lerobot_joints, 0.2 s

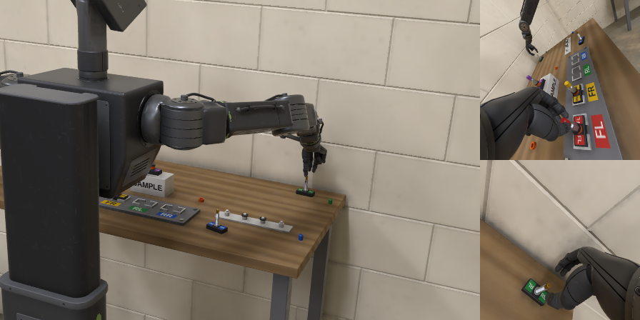R joints 89 34 -114 47 91 -36 25, 717 -335 940, 0 0 -100, 100 -8 0, 38, tips 13 14 105, 20 65 105, 5 65 105, -9 33 56, -18 32 50. L joints 96 83 -118 129 88 -37 -19, 379 235 942, 0 0 -100, -50 86 0, 5, tips 14 -30 104, 20 -48 106, 5 -47 105, -9 -35 49, -18 -35 44. Torso joints 762. Base. Camera -1072 -769 1567, 89 33 -31, 36 -93 5
{"right_j1.pos": 88.8, "right_j2.pos": 34.5, "right_j3.pos": -114.4, "right_j4.pos": 47.3, "right_j5.pos": 91.4, "right_j6.pos": -35.8, "right_j7.pos": 24.5, "right_grip.pos": 47, "right_thumb_x.pos": 12.6, "right_thumb_y.pos": 14.1, "right_thumb_z.pos": 104.5, "right_index_x.pos": 19.6, "right_index_y.pos": 64.5, "right_index_z.pos": 105.4, "right_middle_x.pos": 5.2, "right_middle_y.pos": 64.9, "right_middle_z.pos": 105.4, "right_ring_x.pos": -8.6, "right_ring_y.pos": 33.5, "right_ring_z.pos": 55.7, "right_little_x.pos": -18.2, "right_little_y.pos": 32.2, "right_little_z.pos": 49.9, "left_j1.pos": 95.5, "left_j2.pos": 83.1, "left_j3.pos": -117.9, "left_j4.pos": 129.3, "left_j5.pos": 87.7, "left_j6.pos": -36.5, "left_j7.pos": -18.8, "left_grip.pos": 6, "left_thumb_x.pos": 14.2, "left_thumb_y.pos": -29.9, "left_thumb_z.pos": 104.2, "left_index_x.pos": 20.5, "left_index_y.pos": -47.8, "left_index_z.pos": 105.6, "left_middle_x.pos": 4.6, "left_middle_y.pos": -46.9, "left_middle_z.pos": 105.4, "left_ring_x.pos": -8.5, "left_ring_y.pos": -35.1, "left_ring_z.pos": 48.6, "left_little_x.pos": -18.1, "left_little_y.pos": -34.7, "left_little_z.pos": 43.8, "t1.pos": 761.9, "forward.pos": 0.0, "left.pos": 0.0, "turn_left.pos": 0.0}

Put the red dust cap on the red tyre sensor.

{"right_j1.pos": 88.8, "right_j2.pos": 34.5, "right_j3.pos": -114.4, "right_j4.pos": 47.3, "right_j5.pos": 91.4, "right_j6.pos": -35.8, "right_j7.pos": 24.6, "right_grip.pos": 47, "right_thumb_x.pos": 12.6, "right_thumb_y.pos": 14.3, "right_thumb_z.pos": 104.5, "right_index_x.pos": 20.4, "right_index_y.pos": 64.1, "right_index_z.pos": 105.4, "right_middle_x.pos": 5.2, "right_middle_y.pos": 64.1, "right_middle_z.pos": 105.4, "right_ring_x.pos": -8.6, "right_ring_y.pos": 33.4, "right_ring_z.pos": 55.6, "right_little_x.pos": -17.9, "right_little_y.pos": 32.2, "right_little_z.pos": 50.0, "left_j1.pos": 94.9, "left_j2.pos": 82.8, "left_j3.pos": -118.1, "left_j4.pos": 129.1, "left_j5.pos": 87.0, "left_j6.pos": -35.8, "left_j7.pos": -18.7, "left_grip.pos": 6, "left_thumb_x.pos": 14.2, "left_thumb_y.pos": -28.9, "left_thumb_z.pos": 104.2, "left_index_x.pos": 20.5, "left_index_y.pos": -48.8, "left_index_z.pos": 105.6, "left_middle_x.pos": 4.6, "left_middle_y.pos": -47.9, "left_middle_z.pos": 105.4, "left_ring_x.pos": -8.9, "left_ring_y.pos": -34.5, "left_ring_z.pos": 49.4, "left_little_x.pos": -17.8, "left_little_y.pos": -34.8, "left_little_z.pos": 43.7, "t1.pos": 761.9, "forward.pos": 0.0, "left.pos": 0.0, "turn_left.pos": 0.0}
